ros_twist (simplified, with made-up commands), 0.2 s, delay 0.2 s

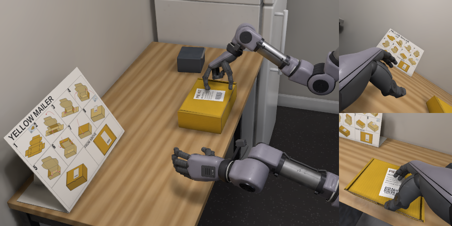R 555 -202 961, -14 42 -89, 99 0 -15, 75, tips 15 1 124, 25 91 125, 5 91 126, -11 40 66, -27 37 60. L 528 229 991, 59 -74 -31, -80 -58 -15, 72, tips 15 -3 124, 25 -91 125, 5 -90 125, -15 -91 122, -37 -89 109. Base. Camera 199 1147 1809, 32 -76 -57, -94 -35 -7

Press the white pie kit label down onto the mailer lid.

right_twist: {linear: {x: 0.063, y: -0.028, z: -0.012}, angular: {x: 0.00, y: -0.26, z: 0.01}}
right_gripper: {position: 0.075}
right_thumb: {thumb_x: 0.000, thumb_y: 0.000, thumb_z: 0.000}
right_index: {index_x: 0.000, index_y: 0.000, index_z: 0.000}
right_middle: {middle_x: 0.000, middle_y: 0.000, middle_z: 0.000}
right_ring: {ring_x: 0.000, ring_y: 0.000, ring_z: 0.000}
right_little: {little_x: 0.000, little_y: 0.000, little_z: 0.000}
left_twist: {linear: {x: 0.000, y: 0.000, z: 0.000}, angular: {x: 0.00, y: 0.00, z: 0.00}}
left_gripper: {position: 0.073}
left_thumb: {thumb_x: 0.000, thumb_y: 0.000, thumb_z: 0.000}
left_index: {index_x: 0.000, index_y: 0.000, index_z: 0.000}
left_middle: {middle_x: 0.000, middle_y: 0.000, middle_z: 0.000}
left_ring: {ring_x: 0.000, ring_y: 0.000, ring_z: 0.000}
left_little: {little_x: 0.000, little_y: 0.000, little_z: 0.000}
cmd_vel: {linear: {x: 0.000, y: 0.000}, angular: {z: 0.00}}
